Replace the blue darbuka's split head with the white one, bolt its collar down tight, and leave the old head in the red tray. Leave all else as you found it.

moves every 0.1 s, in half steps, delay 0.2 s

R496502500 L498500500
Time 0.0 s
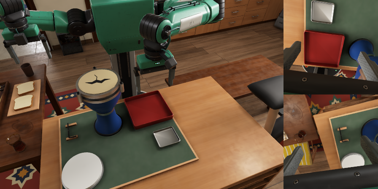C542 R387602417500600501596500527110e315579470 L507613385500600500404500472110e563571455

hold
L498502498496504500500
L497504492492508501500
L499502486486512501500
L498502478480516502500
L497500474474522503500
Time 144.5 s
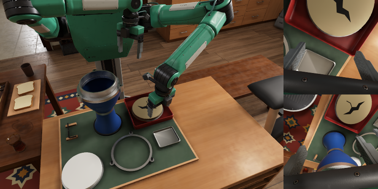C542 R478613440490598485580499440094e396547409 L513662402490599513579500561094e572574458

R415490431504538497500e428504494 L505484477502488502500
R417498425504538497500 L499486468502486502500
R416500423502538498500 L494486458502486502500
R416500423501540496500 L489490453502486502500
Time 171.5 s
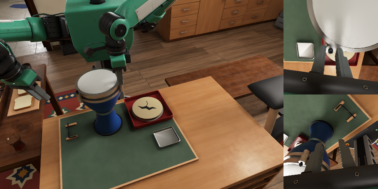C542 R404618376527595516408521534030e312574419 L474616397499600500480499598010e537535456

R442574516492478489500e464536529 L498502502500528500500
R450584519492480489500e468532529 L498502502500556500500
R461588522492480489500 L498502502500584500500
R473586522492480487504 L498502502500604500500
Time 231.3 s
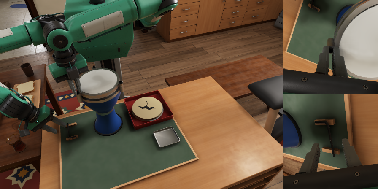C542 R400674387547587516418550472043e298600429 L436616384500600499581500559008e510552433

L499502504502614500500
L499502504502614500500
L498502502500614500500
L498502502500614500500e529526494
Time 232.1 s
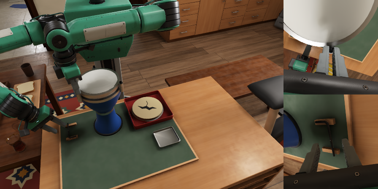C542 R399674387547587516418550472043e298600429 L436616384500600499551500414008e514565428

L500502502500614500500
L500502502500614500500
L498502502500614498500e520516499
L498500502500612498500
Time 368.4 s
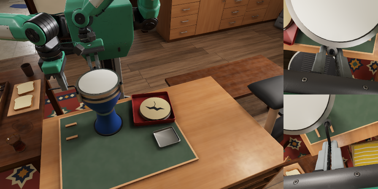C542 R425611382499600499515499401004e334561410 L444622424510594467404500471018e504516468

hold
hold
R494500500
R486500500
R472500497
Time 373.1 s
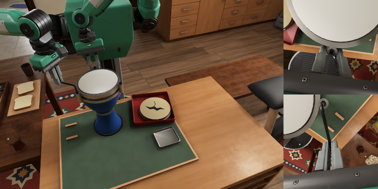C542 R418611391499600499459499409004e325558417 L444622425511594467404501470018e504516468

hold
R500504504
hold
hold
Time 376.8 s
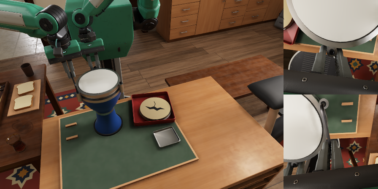C542 R427611400499600500410499456004e333548418 L444622425511594468405501470017e504516468

R508502508500510498500
R514502508500518498500
R518504511500524496500
R518504511502524496500
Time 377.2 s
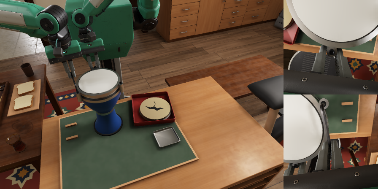C542 R427611400498600499409498459004e334548418 L444622425511594468405501470017e504516468

R516504511502522496500
R516506509502518496500
hold
hold
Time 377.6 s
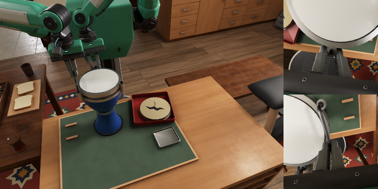C542 R429611401498600499404498472005e337546418 L445622425512594468405501469017e504516468

hold
R500508506502494496500
R494506504502486496500
R488506502502482496500
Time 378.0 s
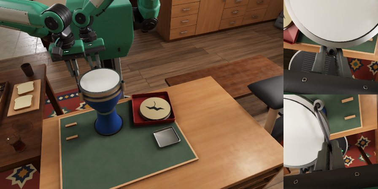C542 R430611401498600499403498475007e337545418 L445622425511594468405501469017e505516468

R486504502500482498512
R490502502500488498500
hold
hold
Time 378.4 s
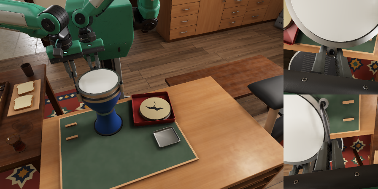C542 R428611400499600500408499462016e334548418 L444622424511594468404501470017e504516468

hold
R498502498
R500502494
R507502482
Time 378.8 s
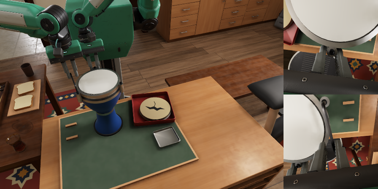C542 R428611400499600500408499460017e334548418 L444622424511594467405501470017e504516468

R511502470e547488483
R513502464e549488484
R511502466
R505502480
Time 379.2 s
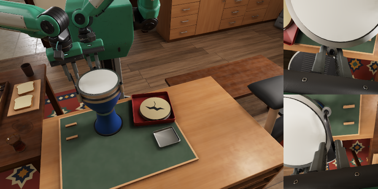C542 R430611395499600500408499460017e336548416 L444622424511594467405501470017e504516468

hold
hold
hold
hold
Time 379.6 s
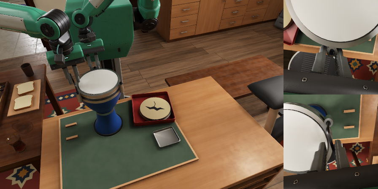C542 R431611392499600500408499460017e339549415 L444622424511594467405500470017e504516468

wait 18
R496500500500500500483
R494500500
R496500502
hold
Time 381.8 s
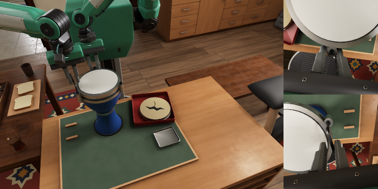C542 R431611392499600500408499460015e338549415 L444622424511594467405500470017e504516468

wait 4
R496498502500500498500
R496492502
R496486502498500498500
R496480502498496500500
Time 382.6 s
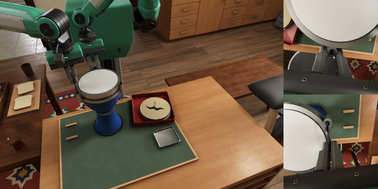C542 R431611392499600500409499459004e338549415 L444622424510594467404500471017e504516468

R502484502500482500500
R510492500500470500500
R526494497500462500500
R542492493500460500500
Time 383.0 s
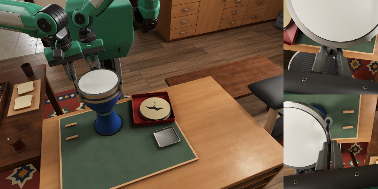C542 R431608391500600500410500457004e338548416 L444622424511594467404500470017e504516468

R560494490500462500500
R574496488500462500500e601492471
R584500487498460498500e613494472
R590502487498460498500e617500472
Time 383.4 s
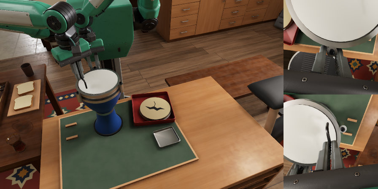C542 R438606390499600500425500434004e347549411 L444622424511594467405500470017e504516468

R590504487500462498500e619508474
R584504487500462498500
R570506488498460498500
R552506492498460498500
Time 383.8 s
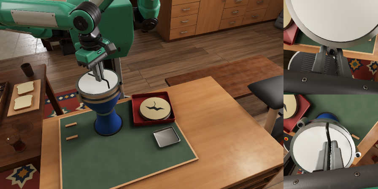C542 R459606386499600500450500413004e365550406 L444622424511594467405500470017e504516468

R532504495500462500500
R514504498500458500500
R504504500498438498500
R498502502498416498500
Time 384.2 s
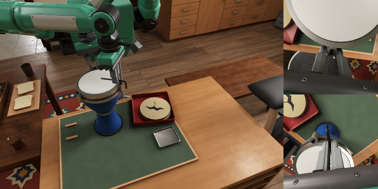C542 R472607384499600500477500403004e378553403 L444622424510594467405500470017e504516468

R494500502500404500500e530522491
R496500502500400500500
R496500502500400500500
R496502502500402500500
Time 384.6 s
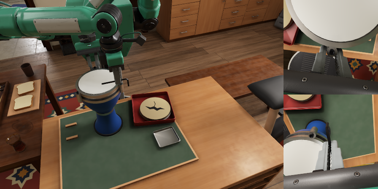C542 R473607384500600500532500405004e378558401 L444622424511594467405500470017e504516468

R496502502498402500500e530518493
R498500502498404498500
R498500502500416500500
R496502502500436500500
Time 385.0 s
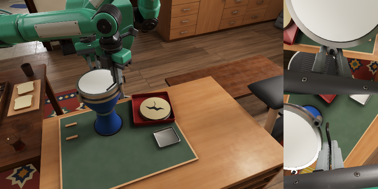C542 R473607384500600500582500443004e378563398 L444622424510594467405500470017e504516468

R496502502500464500500
hold
R498500504500498500500
hold
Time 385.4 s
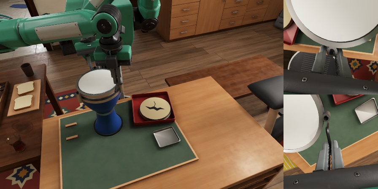C542 R473607384500600500600500494004e378567397 L444622424510594467405500470017e504516468

hold
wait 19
R496502502
R496504504500496500500
R498508506500492500500
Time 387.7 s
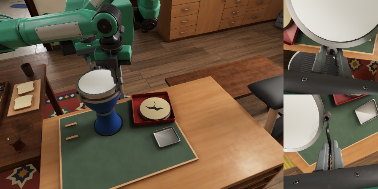C542 R473607384500600500600500497004e378566397 L444622424510594467404500470017e504516468

R500510508500490500500
R500514510500488500500
R498512508
R498510506500496500500
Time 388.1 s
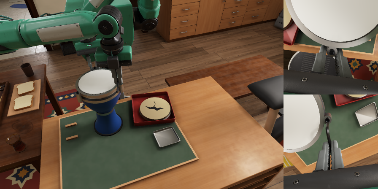C542 R473609385500600500600500502004e379567397 L444622424510594467404500470017e504516468

R496508504500500498500
R496508502500504498500
R494508500498506500500
R494508500498506500500
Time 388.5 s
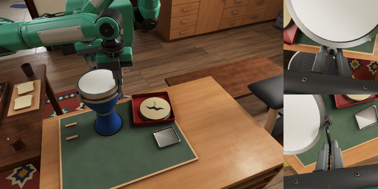C542 R474610386501600500600499505004e378568396 L444622424510594467404500470017e504516468

R494506500500506500500
R494506500500506500500
R492506502498512502500e526488505
R488504502498520500500
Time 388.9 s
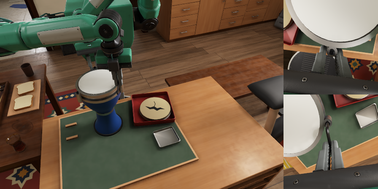C542 R473611386501600501600499501004e378569396 L444622424510594467404500470017e504516468

R486504504500530500500
R484504503500534500500
R484504505500536502500
R484504505500536502500
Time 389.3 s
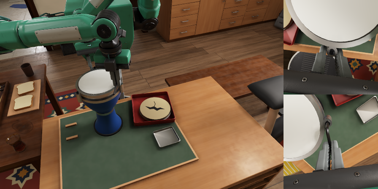C542 R472611386501600500599499487004e376567397 L444622424510594467404500470017e504516468

R484504507500536502500
R484504507500538500500
R484504507502538500500
R484504509502536502500
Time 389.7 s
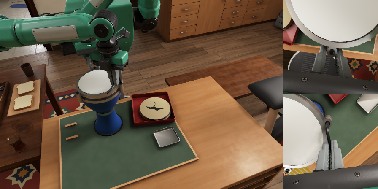C542 R469611387501600499591499459004e374566397 L444622424510594467404500470017e504516468

R486504508500530502500
R488504508500524502500
R492504506500516502500
hold
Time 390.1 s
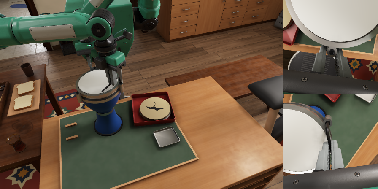C542 R468611388501600499581499441004e372564398 L444622424510594467404500470017e504516468

hold
hold
R496504502500498500500
R498504500500494500513
hold
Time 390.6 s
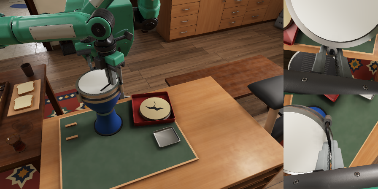C542 R467611388500600499577500436004e371564398 L444622424510594467404500470017e504516468

hold
hold
hold
R494500500e528492503
R490500494e526492503
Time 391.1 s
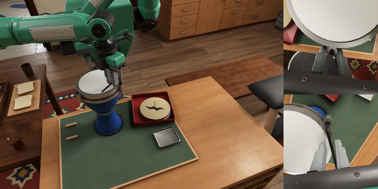C542 R467612388500600500578500438017e372564398 L444622424510594467404500470017e504516468

R483500483
R475500473
R471500467
R473500469
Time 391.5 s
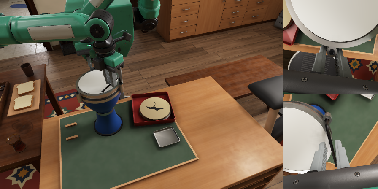C542 R466612387500600500578500438017e370564398 L444623424510594467404500470017e504516468

R483500483
hold
hold
R496502502500500500483
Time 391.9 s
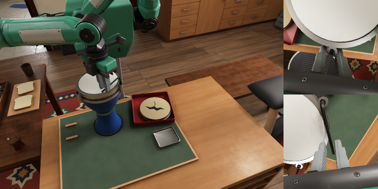C542 R461612380500600500578500438017e367565398 L444623424510594467404500470017e504516468

hold
hold
hold
R496502502
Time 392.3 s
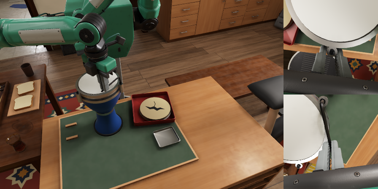C542 R461611380500600500578500438004e367565398 L444623424510594467404500470017e504516468

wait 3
R496502502500502500500
R490502506500512500500
R484502511500524500500
R479502517500532500500
R477502521502536500500
R479502523502540500500
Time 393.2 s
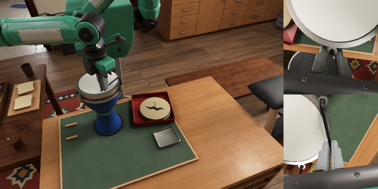C542 R460611381500600499573499432004e366564398 L444623424510594467404500470017e504516468

R481502525502540500500
R481502525502540500500e514480506
R483504527502540500500
R485504530502540500500
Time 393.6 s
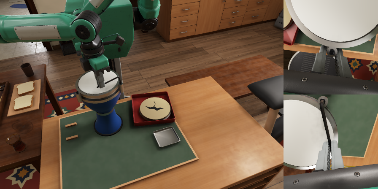C542 R457611385500600499553499415004e362562400 L444623424510594467404500471017e504516468

R487504530502540500500
R489504530502540500500
R491506532502540500500
R493506532502540500500
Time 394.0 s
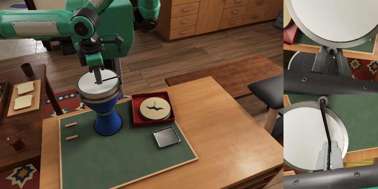C542 R455611390500600499528499404004e359559402 L444623424510594467404500471017e504516468

R495506532502540500500
R497506532504540498500e530478507
R499506532504542498500
R501506532502542500500
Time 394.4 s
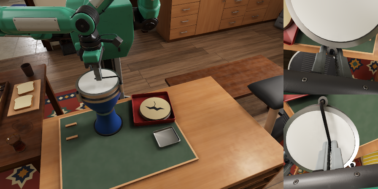C542 R454611395499600498500498400004e358556404 L444623425510594467404500471017e504516468

R503506530502540500500
R505508528502534500500
R503508522502528498500
R501508516
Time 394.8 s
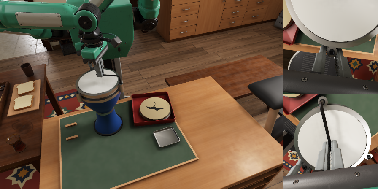C542 R455611400499600499475498403004e359552406 L444623425510594467404500470017e504516468

hold
R498508508502504500500
R498508506
hold
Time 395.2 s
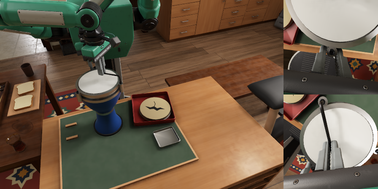C542 R456611402500600499462499408004e360550407 L444623425510594467405500470017e504516468

R498508508502506500500
R502508512502516498500
R505508518502526498500
R509508524502534500500
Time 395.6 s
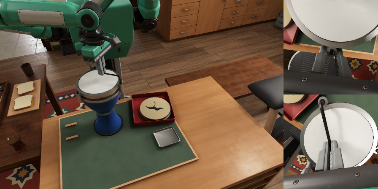C542 R456611402499600499461499408004e360550407 L444623425510594468405500470017e504516468

R511508526502540500500
R515508527502542498500
R515508527502542498500e550476510
R517510525502542498500e554474512
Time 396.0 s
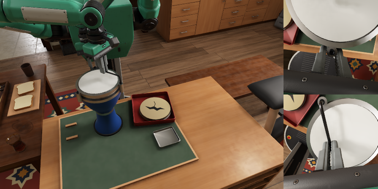C542 R458610406499600499442498418004e362547408 L444623425511594467405500470017e504516468

R519510523502542498500
R521510523502542498500
R523510521502542498500
R525510517502542498500
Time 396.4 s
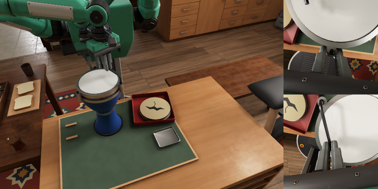C542 R461610409499600499424499435004e366542411 L444623425511594467405500470017e504516468

R526510515502542498500
R526510513500542498500
R528510511500542498500
R528510509500544496500
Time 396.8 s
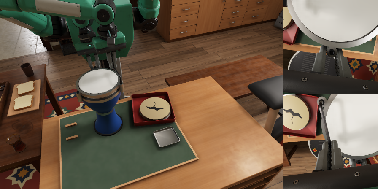C542 R466610412498600500408498461004e372539413 L444622425511594467405500470017e504516468

R528510507500544496500
R528510505500542496500
R528510503500540498500
R524510501500536498500
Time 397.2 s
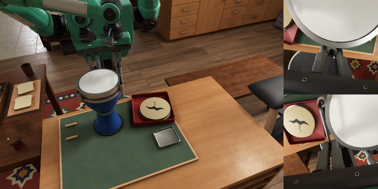C542 R471610414499600500401499489004e378535416 L445622425511594467405501470017e504516468

R520510501500528496500
R512512500500518496500
hold
hold
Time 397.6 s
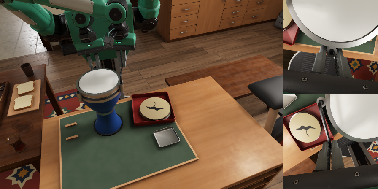C542 R475610414498600500401498511004e382533418 L445622425511594467405500470017e504516468

R510510498500512496500 L492502500
R516510499500522496500e548494512
R520512497498528498500
R522512495498532498500
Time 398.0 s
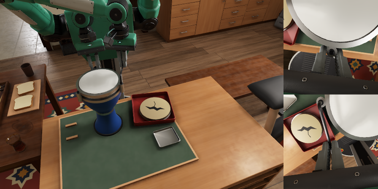C542 R476610414499600501401498515005e383533418 L445622425511594467405501470017e504516468

R524512493500534496500
R522512493500534496500
R518512493498530496500
R516512493498524498500
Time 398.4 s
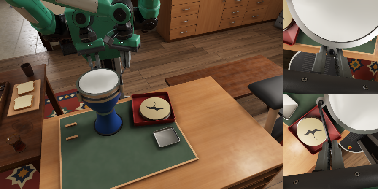C542 R479610413498600501406498534004e387531420 L445622425511594467405501470017e504516468

R512512494498516498500
hold
hold
R504510498
